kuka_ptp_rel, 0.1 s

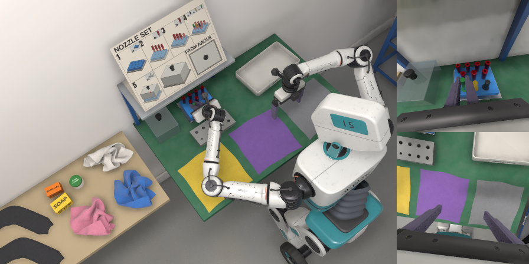R joints 128 16 -92 92 -53 97 -103, 371 -24 175, 0 0 -100, 0 -100 0, 128. L joints 81 47 -67 93 49 -70 46, 691 265 90, 77 0 -64, 0 -100 0, 14. Torso joints 196. Base. Camera -244 720 1763, 42 -20 -88, -58 -81 -9

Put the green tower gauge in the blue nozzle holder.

R: PTP_REL {A1 -0.01, A2 -0.02, A3 0.00, A4 -0.07, A5 0.00, A6 0.03, A7 -0.04}
L: PTP_REL {A1 -0.36, A2 0.04, A3 -0.06, A4 0.04, A5 -0.27, A6 0.28, A7 0.14}
L: GRIP(8.9)
